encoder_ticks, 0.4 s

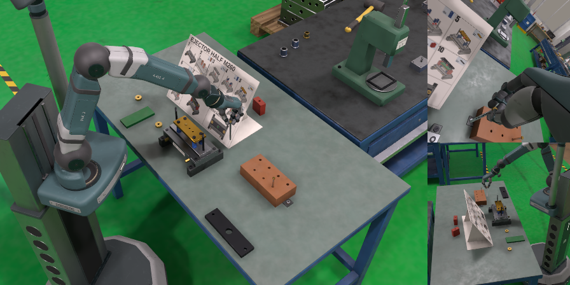R joints -41 15 113 15 0, 461 366 232, 1 1 -100, 75 66 1, 3, tips 15 39 125, 24 56 126, 7 57 125. Torso joints 644. Base. Camera 809 -815 1411, -23 65 -72, 95 32 -1
1584,2216,3333,2214,2043,3,15,39,125,24,56,126,7,57,125,644,0,0,2048

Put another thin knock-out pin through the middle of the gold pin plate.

1485,2099,3427,2236,2049,0,15,41,124,23,55,125,7,56,125,644,0,0,2048
